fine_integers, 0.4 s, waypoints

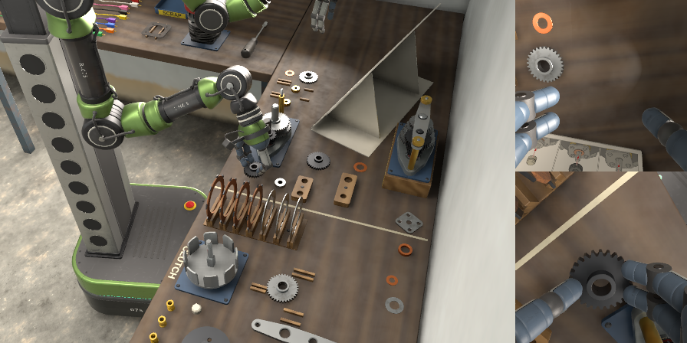R 446 -230 878, -1 1 -100, -70 72 1, 32, tips 0 -24 143, 12 25 146, -12 25 146. L 619 316 978, 0 0 -100, 42 91 0, 67, tips 0 43 145, 12 -42 147, -12 -42 147. Base. Camera 548 -1189 1863, -7 69 -72, 100 9 -1
44557,-23024,87771,11819,-29016,-200,3172,0,-2401,14307,1151,2460,14627,-1151,2502,14610,61885,31600,97802,6736,30658,-31,6714,0,4257,14535,1151,-4167,14652,-1152,-4167,14652,0,0,0

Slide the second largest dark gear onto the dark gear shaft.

45506,-18812,97186,13629,-28160,-426,1706,0,316,13093,1151,143,13760,-1152,123,13756,61871,31613,97791,6734,30652,-45,6729,0,4322,14530,1152,-4161,14655,-1151,-4161,14655,12,-1,-2
